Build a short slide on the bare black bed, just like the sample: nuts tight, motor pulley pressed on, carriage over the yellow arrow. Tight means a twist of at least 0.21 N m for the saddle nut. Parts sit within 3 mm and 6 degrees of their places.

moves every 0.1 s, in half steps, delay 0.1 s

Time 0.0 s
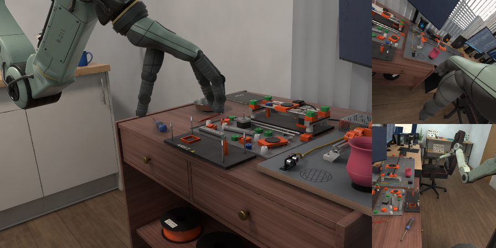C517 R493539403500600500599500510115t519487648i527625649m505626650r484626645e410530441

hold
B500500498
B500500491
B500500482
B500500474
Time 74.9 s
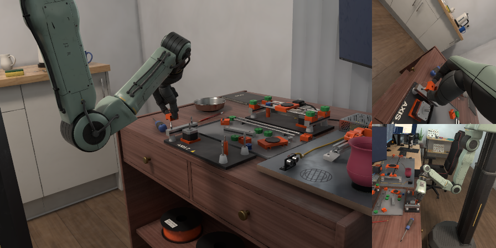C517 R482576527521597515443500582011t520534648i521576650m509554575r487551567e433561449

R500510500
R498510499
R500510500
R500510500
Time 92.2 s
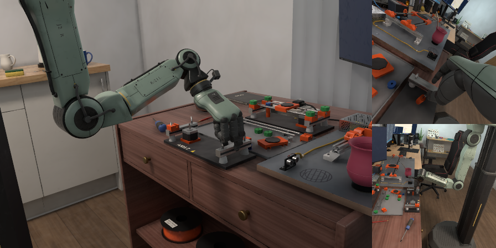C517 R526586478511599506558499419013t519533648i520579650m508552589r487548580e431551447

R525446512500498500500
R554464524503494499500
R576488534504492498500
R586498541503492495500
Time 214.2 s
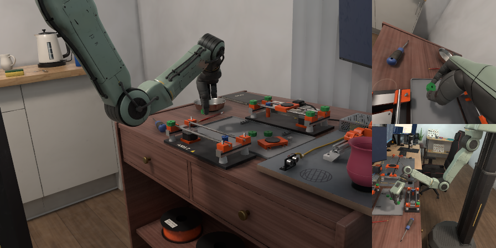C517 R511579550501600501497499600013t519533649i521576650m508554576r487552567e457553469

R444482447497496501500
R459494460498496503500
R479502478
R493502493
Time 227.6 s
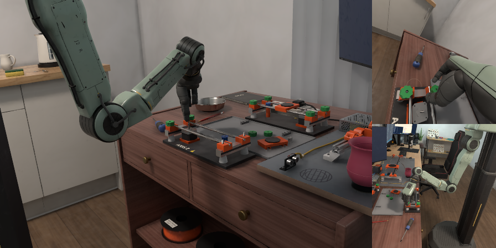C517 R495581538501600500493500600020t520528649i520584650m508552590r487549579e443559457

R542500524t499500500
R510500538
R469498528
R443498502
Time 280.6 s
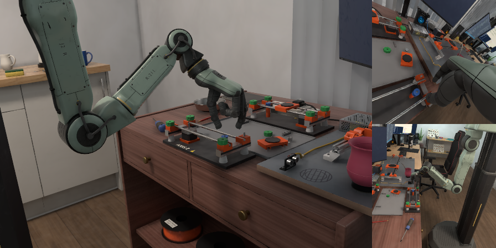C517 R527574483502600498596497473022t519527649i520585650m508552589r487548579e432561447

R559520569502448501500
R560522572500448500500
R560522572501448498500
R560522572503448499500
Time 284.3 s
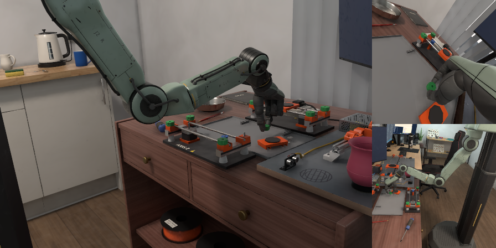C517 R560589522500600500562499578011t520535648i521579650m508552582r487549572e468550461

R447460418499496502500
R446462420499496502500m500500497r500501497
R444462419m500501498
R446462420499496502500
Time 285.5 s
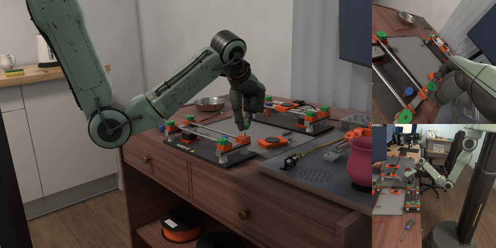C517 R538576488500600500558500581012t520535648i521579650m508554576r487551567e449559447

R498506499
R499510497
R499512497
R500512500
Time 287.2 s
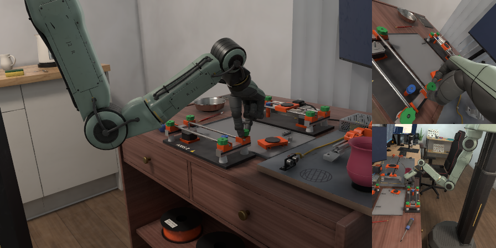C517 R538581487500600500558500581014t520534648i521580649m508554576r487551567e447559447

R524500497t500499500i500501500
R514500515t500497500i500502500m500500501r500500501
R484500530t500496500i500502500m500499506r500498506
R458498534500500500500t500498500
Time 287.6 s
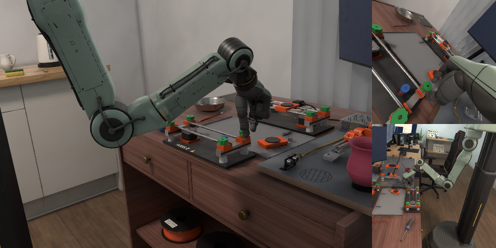C517 R542581487500600500558500581017t519531649i521581650m508554576r487551568e451558447

R452500511t505502500
R466500479t505506499r500500501
R505500460t501502500i499500500m500500503r500500502
R541500460i499501500m500500505r500499504
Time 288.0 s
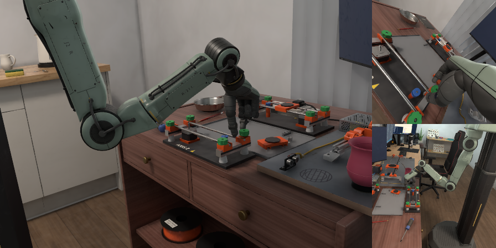C517 R534580489500600500558500581020t520528649i521582650m508553582r487549573e444560446

R550500490i499498500r500499504
R533502522i500496500
R492500540i500499500m500500502r500500502
R458498537m500500502r500500502
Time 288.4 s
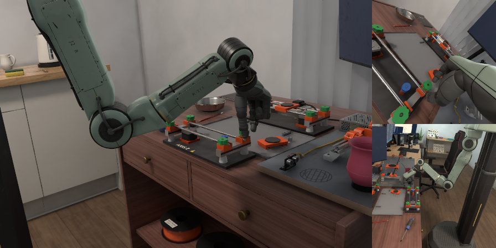C517 R542581487499600500558500581020t520529649i520584650m508553587r487548577e451558447

R452498511
R469500479t505506499
R508500460t501502500
R541500460m499500501
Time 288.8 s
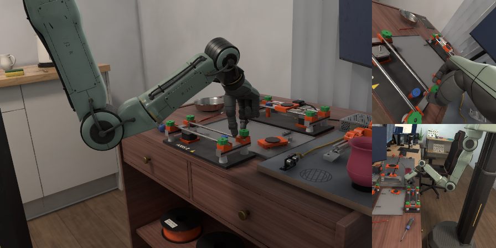C517 R534580489500600500558500581020t520529649i520584650m508552588r487548579e444560446

R547500491t499499500
R530500523m500500501
R492500540
R460500538
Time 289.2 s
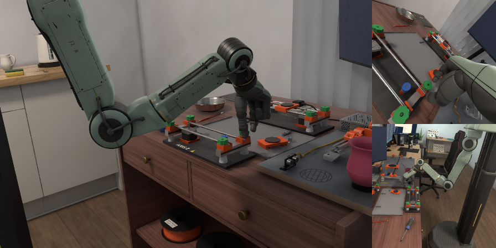C517 R542581487499600500558500581020t520529649i520584650m508552589r487548579e451558447

R452500511
R467498478t505506500
R506500458t502502500r500500501
R541502460t501501500
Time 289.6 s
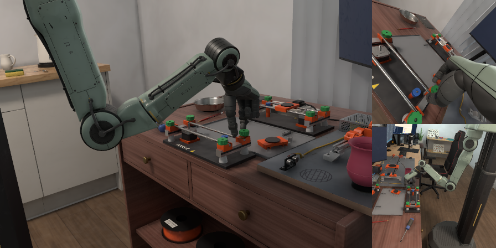C517 R534580489500600500558500581021t519528649i520584650m508552589r487548579e444560446

R549500492t499500500
R532500524
R492500540
R460498538
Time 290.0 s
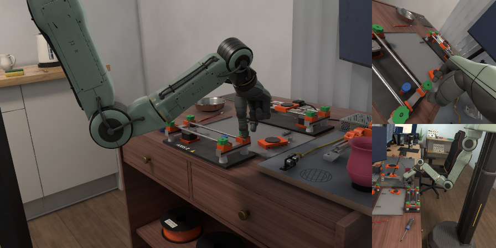C517 R542581487499600500558500581020t520529649i520584650m508552589r487548580e451558447

R452498511t504503500
R467500478t505506500
R508502460t502502500
R541502460
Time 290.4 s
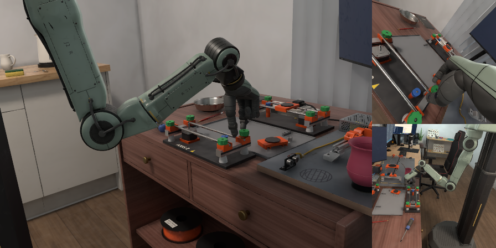C517 R534580489500600500558500581020t519529649i520584650m508552589r487548580e444560446

R547500491t499499500
R532500524
R494498542
R460498538
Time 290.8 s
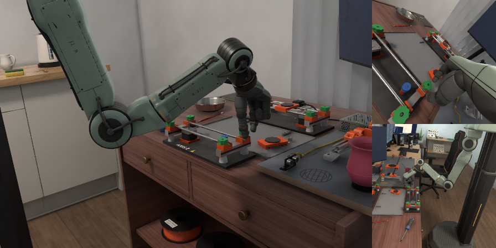C517 R542581487499600500558500581020t520529649i520584650m508552589r487548580e451558447

R450498510t504503500
R467500478t505506499
R508500460
R540502462t500501500
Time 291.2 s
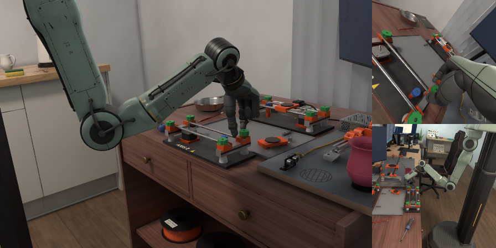C517 R534580489500600500558500581021t520528649i520584650m508552589r487548580e444560446

R547500491
R532500524t499499500
R492498540
R458498537
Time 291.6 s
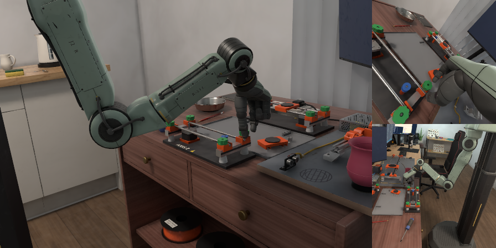C517 R542581487499600500558500581020t520529649i520584650m508552589r487548580e451558447

R453500509
R470500477t505506500
R507500461t502502500
R540500462t501501500
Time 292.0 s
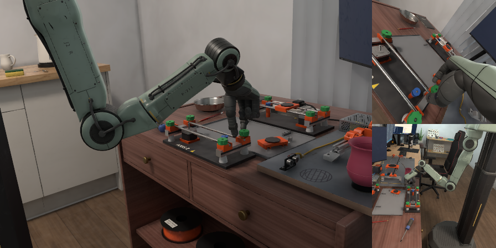C517 R534581489500600500558500581021t519528648i520584650m508552589r487548580e444560446

R547500491t499500500
R530500523
R492500540
R460498538
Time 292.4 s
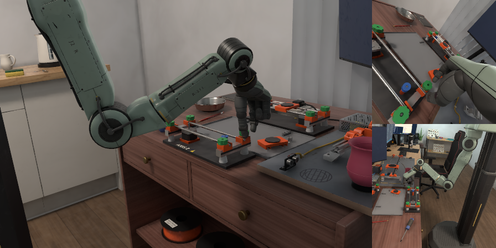C517 R542581487499600500558500581020t520529649i520584650m508552589r487548580e451558447

R452500511
R469500479t505506500
R508500460t502502500
R541500460t501500500
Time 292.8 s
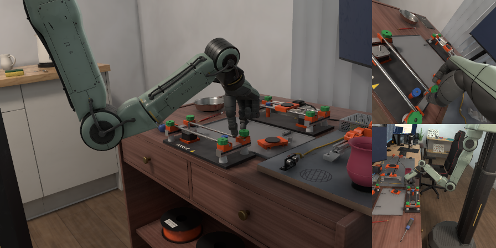C517 R534581489500600500558500581020t519529649i520584650m508552589r487548580e444560446

R547500491t499499500
R530500523
R492500540
R459500540
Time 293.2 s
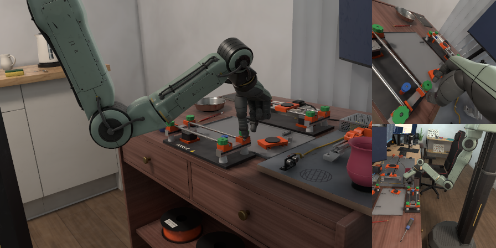C517 R542581487499600500558500581020t519529649i520584650m508552589r487548580e451558447

R452500511t504503500
R467498478t505506499
R506500458t502502500
R541502460
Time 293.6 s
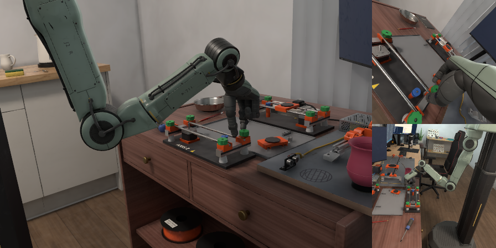C517 R534580489500600500558500581021t520528649i520584650m508552589r487548580e444560446

R550500490t499500500
R532500524
R492500540
R457498539
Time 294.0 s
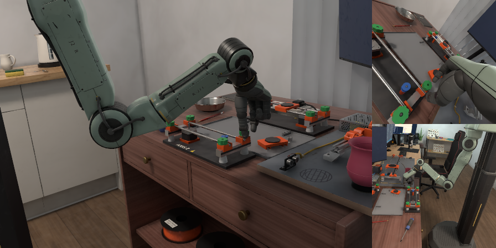C517 R542581487499600500558500581020t520529649i520584650m508552589r487548580e451558447

R452498511
R469500479t505505500
R508502460
R540502459t501500500
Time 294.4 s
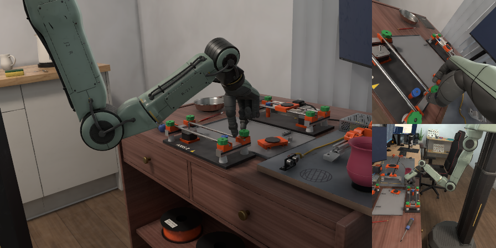C517 R534581489500600500558500581020t519528649i520584650m508552589r487548580e444560446

R540500481
R524500504
R509498511
hold
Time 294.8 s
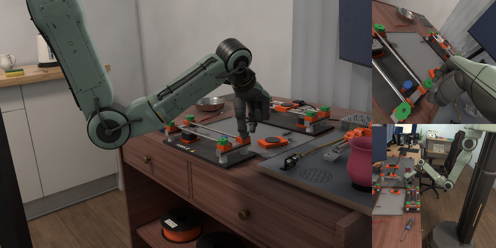C517 R541581485500600500558500581020t520529649i520584650m508552589r487548580e449559446

hold
hold
R506500509
R508500520
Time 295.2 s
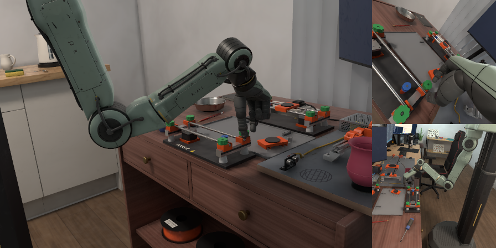C517 R541581485500600500558500581020t520529649i520584650m508552589r487548580e450559446

R484500530
R459500532
R453500509
R467500478t504506500
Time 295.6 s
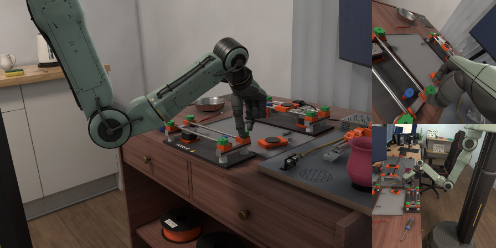C517 R538581491500600500558500581025t517524649i520584650m508552589r487548580e448559447

R505500460t501502500
R540502462t500501500
R550500490t499500500
R533500522
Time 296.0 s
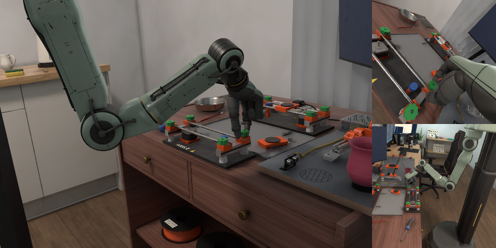C517 R538581485500600500558500581022t520529649i520587650m508552589r487548580e447559446

R492498540
R457498539
R450500510t504503500
R470500477t505506499
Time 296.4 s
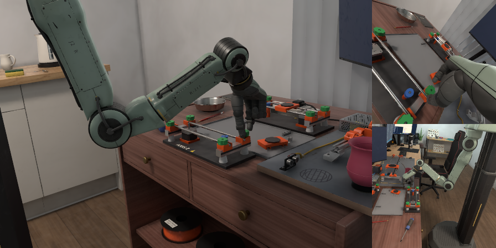C517 R538581491500600500558500581025t515524649i520584650m508552589r487548580e448559447

R508500460t502502500
R540502462t500500499
R547500491t499499500
R530500523
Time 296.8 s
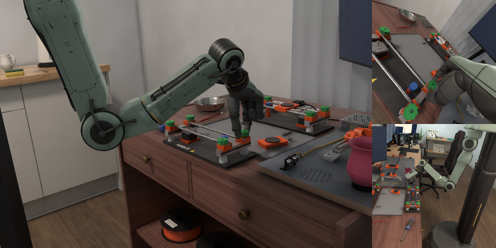C517 R538581485500600500558500581021t520529649i520587650m508552589r487548580e447559446

R492500540
R460498538
R453498509
R467500478t505506500
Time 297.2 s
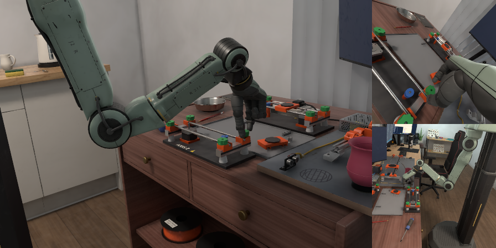C517 R538581491500600500558500581025t516524649i520584650m508552589r487548580e448559447

R507500461t502502500
R540502462t501501500
R548500489
R533500522
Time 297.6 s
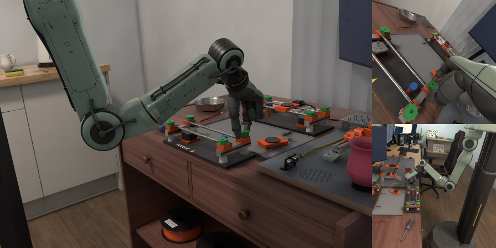C517 R538581485500600500558500581021t520529649i520587650m508552589r487548580e447559446

R494498542
R459498540
R450500510
R467500478
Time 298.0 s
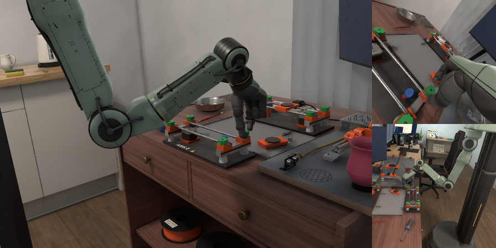C517 R538581491500600500558500581025t516524649i520584650m508552589r487548580e448559447

R508500460
R541500460
R547500491
R532502524
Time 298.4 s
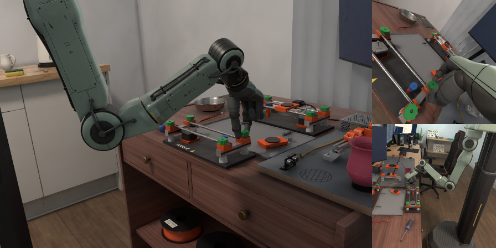C517 R538581485500600500558500581022t520529649i520587650m508552589r487548580e447559446

R494500542
R460498538
R450498510
R467498478
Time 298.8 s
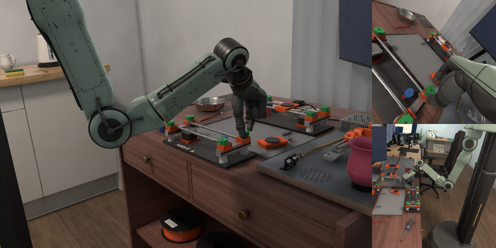C517 R538581491500600500558500581025t516524649i520584650m508552589r487548580e448559447

R508500460
R540502462
R547502491
R532500524
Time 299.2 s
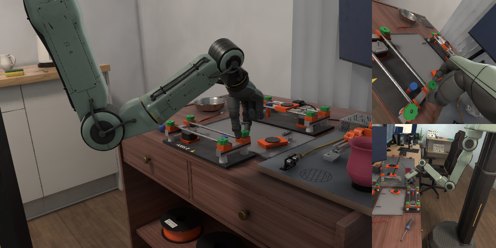C517 R538581485500600500558500581022t520529649i520587650m508552589r487548580e447559446

R494498542
R460498538
R450500510
R467500478t504506499
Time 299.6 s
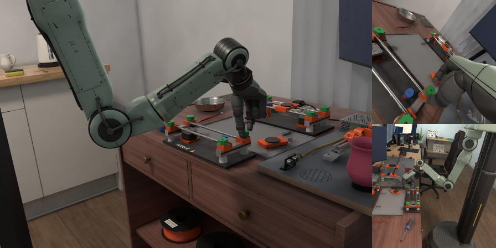C517 R538581491500600500558500581025t516524649i520584650m508552589r487548580e448559447

R508500460t501502500
R541500460
R548500489t499499500
R532500524
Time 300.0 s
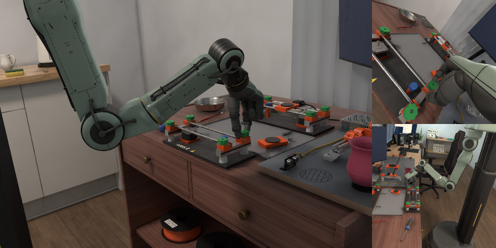C517 R538581485500600500558500581021t520529649i520587650m508552589r487548580e447559446

R494500542
R457498539
R450498510t504503500
R468500476t505506500
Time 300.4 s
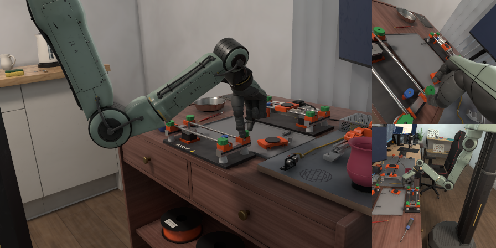C517 R538581491500600500558500581025t515524649i520584650m508552589r487548580e448559447

R508502460t502502500
R540502462t500501500
R547500491
R532500524
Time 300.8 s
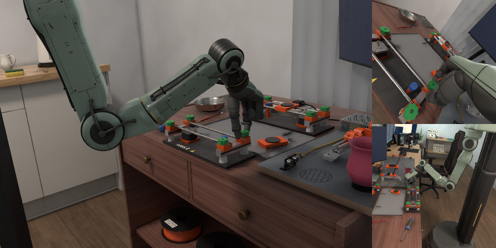C517 R538581485500600500558500581022t520529649i520587650m508552589r487548580e447559446

R494498542
R460498538
R451500508t504503500
R467500478t505506500
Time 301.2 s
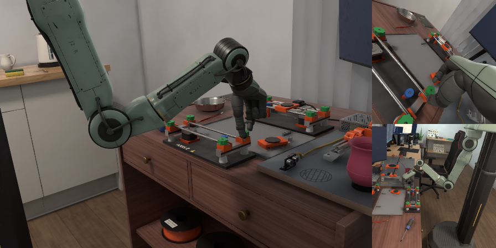C517 R538581491500600500558500581025t516524649i520584650m508552589r487548580e448559447

R507500461
R540500462t500501500
R548500489t499499500
R533500522t499499500
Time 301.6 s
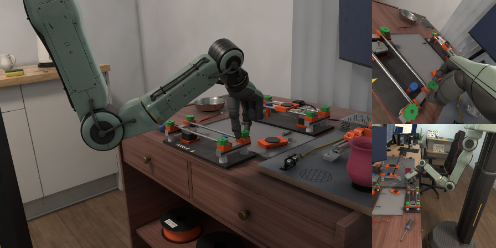C517 R538581485500600500558500581021t520529649i520587650m508552589r487548580e447559446

R494500542
R459498540
R450498510
R467500478t505506499
